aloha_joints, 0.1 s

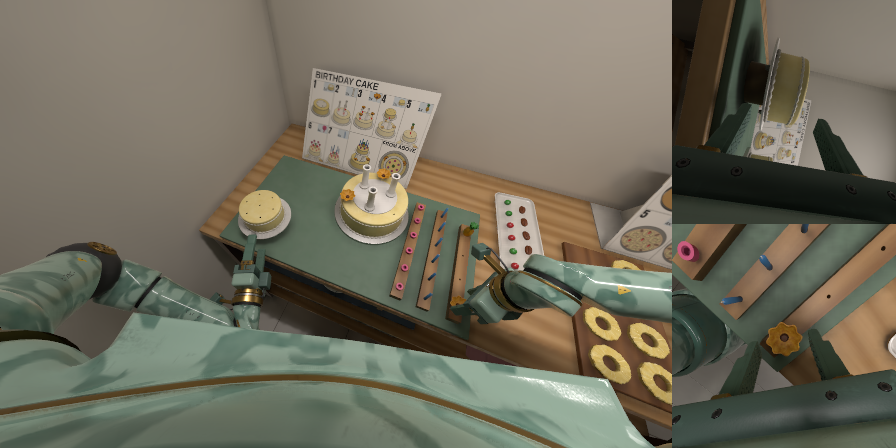R joints 88 69 -131 134 -150 63 -163, 275 -276 77, 10 10 -99, 70 -72 0, 55. L joints 43 42 -122 105 -5 -138 91, 355 253 75, 99 16 0, 0 0 100, 73. Torso joints 411. Base. Camera 112 9 615, 53 7 -84, 12 -99 0
[0.748, 0.729, -2.135, 1.834, -0.095, -2.411, 1.591, 0.66, 1.540, 1.212, -2.282, 2.346, -2.611, 1.099, -2.837, 0.50, 0.411, 0.000, 0.000, 0.000]

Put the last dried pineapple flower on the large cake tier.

[0.748, 0.728, -2.135, 1.834, -0.095, -2.410, 1.591, 0.66, 1.518, 1.197, -2.280, 2.328, -2.623, 1.086, -2.819, 0.50, 0.411, 0.000, 0.000, 0.000]
